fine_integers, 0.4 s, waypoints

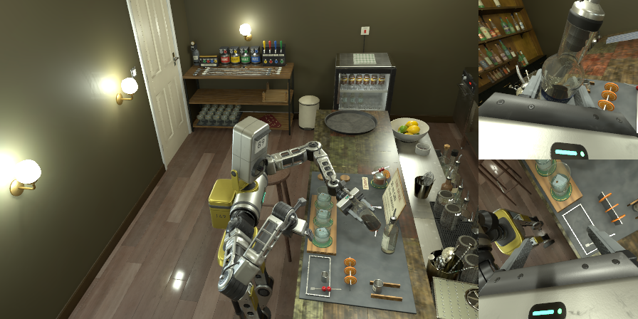R 276 -232 223, 18 46 -87, 94 -35 0, 110. L 543 -82 209, 60 -80 -2, -70 -51 -50, 54. Base. Camera 361 -1300 1249, -22 82 -54, 98 20 -8
27640,-23212,22254,-22899,-15838,-6091,11000,54329,-8236,20898,15420,-13661,19851,5353,0,0,0

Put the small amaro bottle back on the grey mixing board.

27597,-23191,22271,-22985,-15757,-6119,11000,55595,-9401,21898,16949,-12478,19700,4329,0,1,3
